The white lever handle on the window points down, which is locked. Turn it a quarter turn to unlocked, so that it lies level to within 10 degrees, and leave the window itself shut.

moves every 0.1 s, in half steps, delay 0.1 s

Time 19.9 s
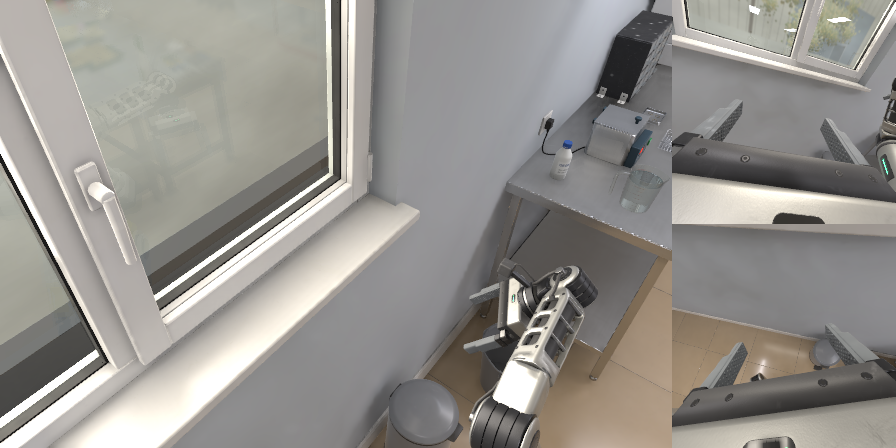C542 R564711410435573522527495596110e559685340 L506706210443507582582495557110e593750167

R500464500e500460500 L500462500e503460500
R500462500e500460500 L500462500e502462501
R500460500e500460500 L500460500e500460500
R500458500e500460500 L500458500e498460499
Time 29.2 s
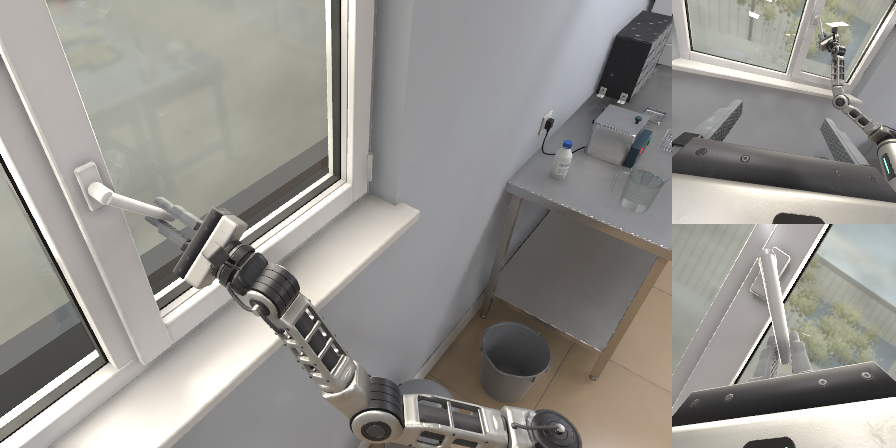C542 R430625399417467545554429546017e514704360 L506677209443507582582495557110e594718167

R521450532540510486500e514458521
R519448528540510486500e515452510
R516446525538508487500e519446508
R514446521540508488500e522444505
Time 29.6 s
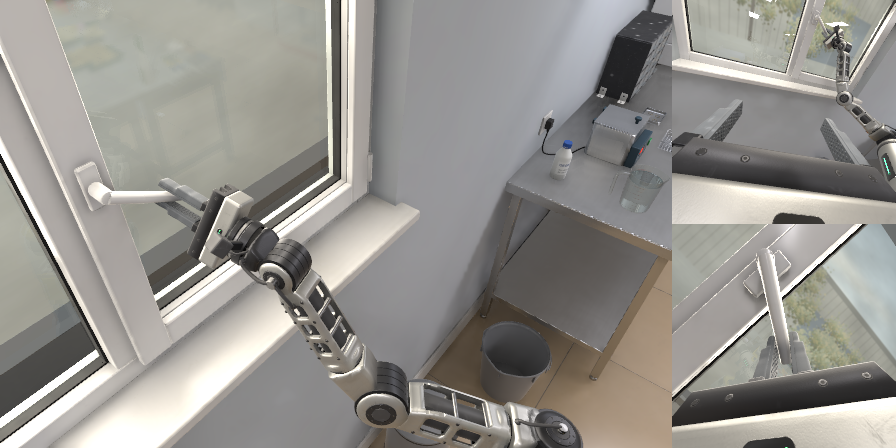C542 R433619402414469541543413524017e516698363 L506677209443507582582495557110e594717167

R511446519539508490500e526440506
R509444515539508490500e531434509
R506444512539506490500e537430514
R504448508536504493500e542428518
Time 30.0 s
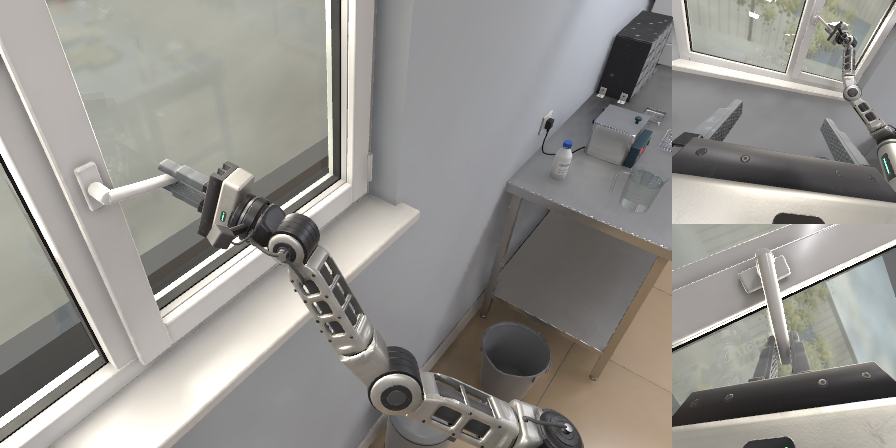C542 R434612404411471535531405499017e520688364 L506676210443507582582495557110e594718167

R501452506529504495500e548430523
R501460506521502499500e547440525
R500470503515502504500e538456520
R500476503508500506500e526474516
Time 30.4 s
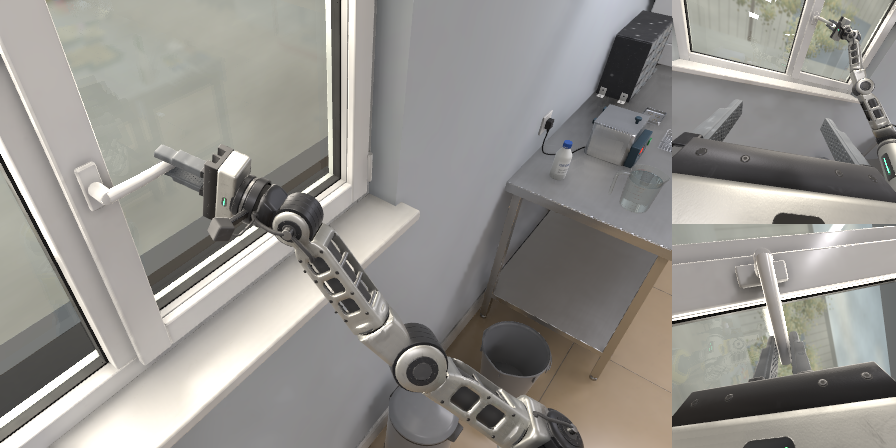C542 R435607404409473532522404482017e528676366 L507676210443507582582495557110e594717167

Re517480514
R493504499500500500500e500500500
Re501500498
hold
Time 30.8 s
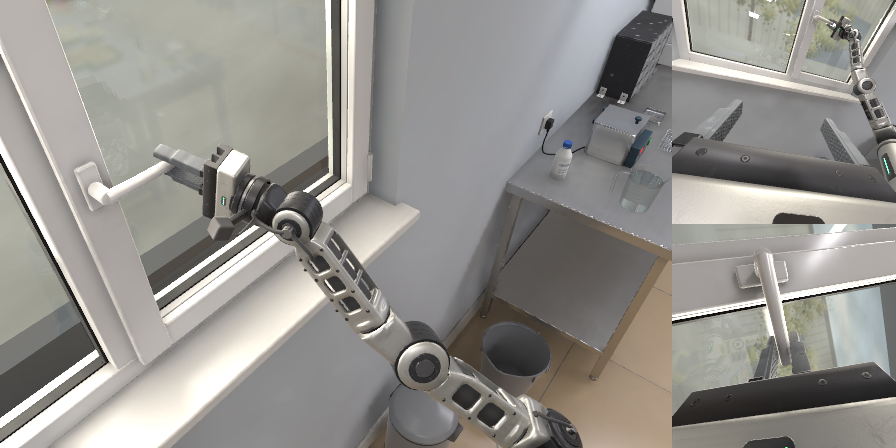C542 R434607404409473531522404482017e529675367 L506676210443507582582495557110e594718167

hold
hold
R497502500
hold
hold
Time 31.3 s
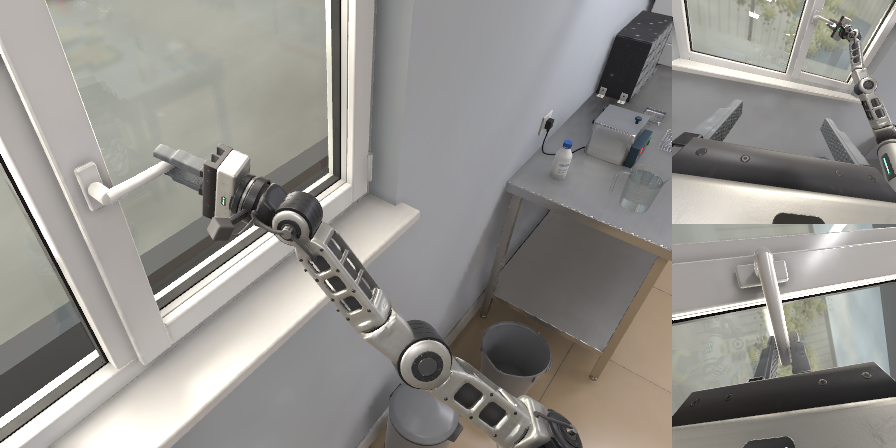C542 R434607404409473531522404482017e530674367 L506677210443507582582495557110e594718167

hold
R499500502
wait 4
R499500502500500500538
hold
hold
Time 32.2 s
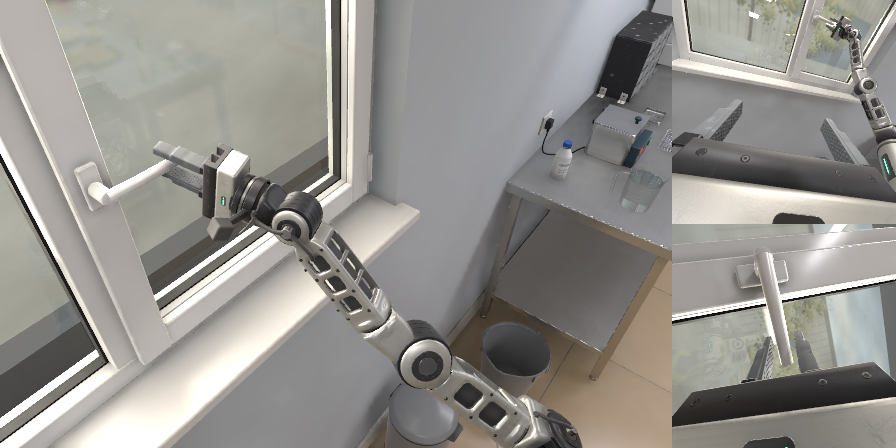C542 R434607404409473531522404482044e530674367 L506677210443507582582495557110e594718167

hold
R507500495
R515506491
R528512484e462542442
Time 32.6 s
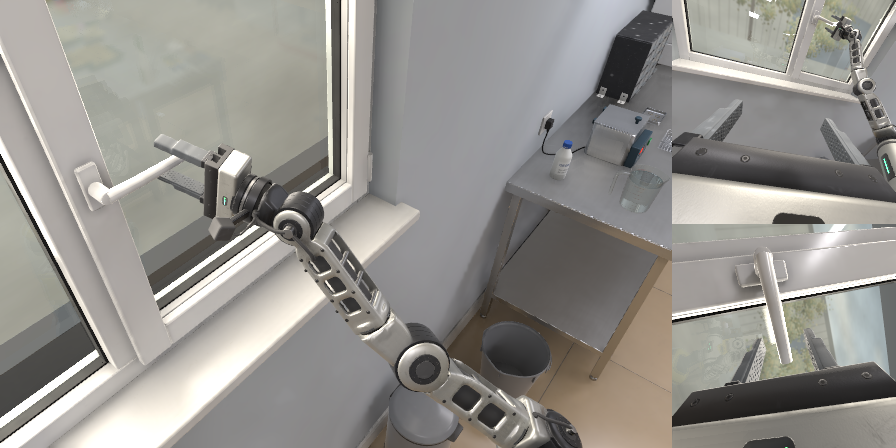C542 R435608404409473531522404482055e529675366 L506676210443507582582495557110e594718167

R546514481e467540425
R560520479501500498540e473540428
R573522479501500498540e479540437
R579524478498500499537e486538440
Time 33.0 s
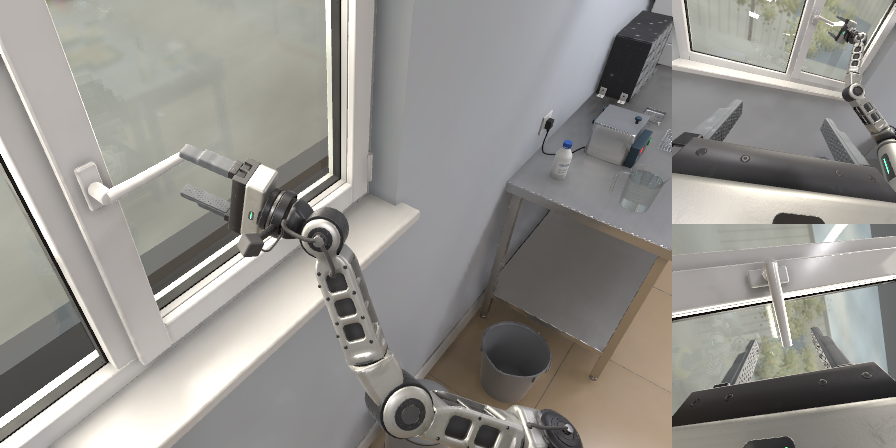C542 R446611400409473531522404481088e521685352 L506677210443507582582495557110e594718167

R576520476
R566516475500502500500
R546510483
R527506491
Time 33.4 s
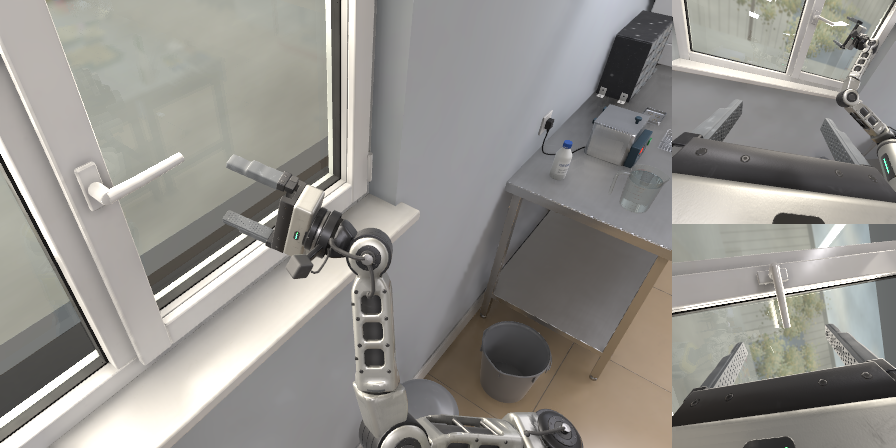C542 R461616394409474531522404482110e519692341 L506677210443507582582495557110e594718167

R512502497
hold
hold
hold
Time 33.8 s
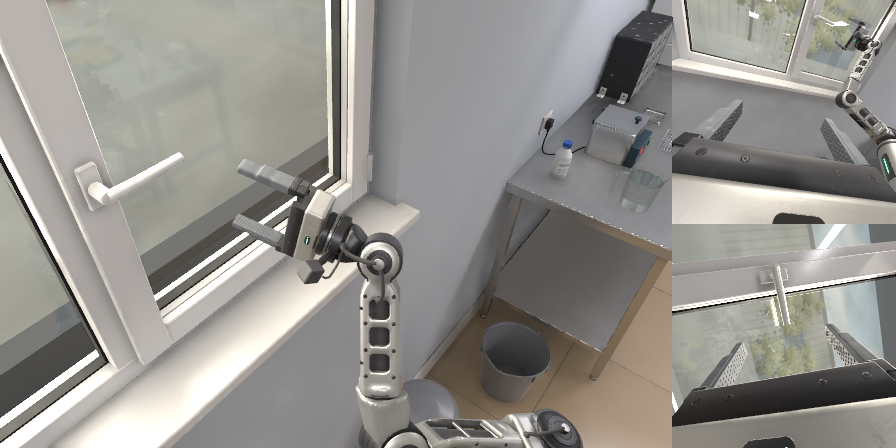C542 R463617394409474532521404482110e519693339 L506677210443507582582495557110e594718167

hold
hold
hold
hold
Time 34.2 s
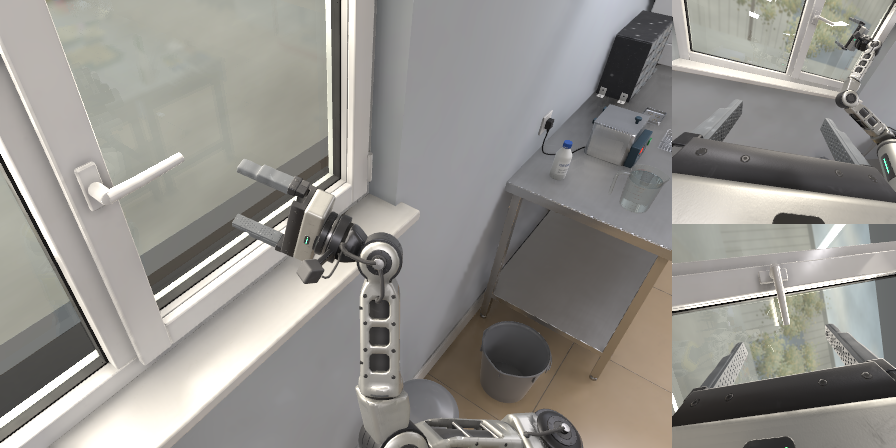C542 R463616394409474532521404482110e519693339 L506677210443507582582495557110e594718167

hold
hold
hold
hold
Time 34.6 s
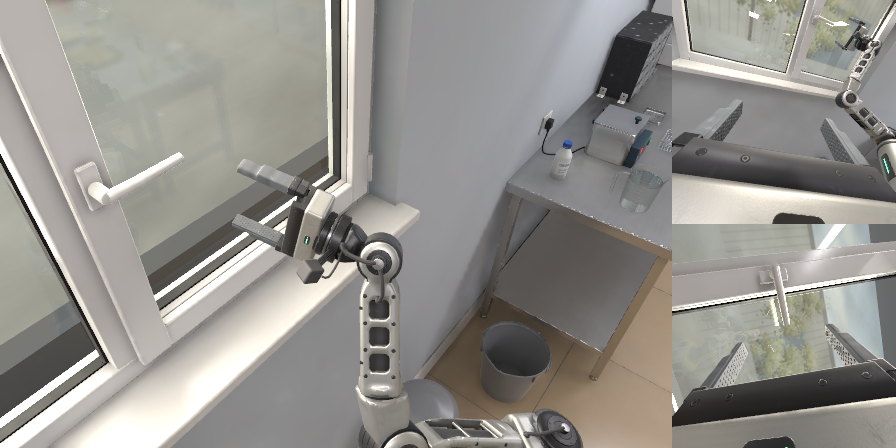C542 R463616394409474532521404482110e519693339 L506677210443507582582495557110e594718167

done
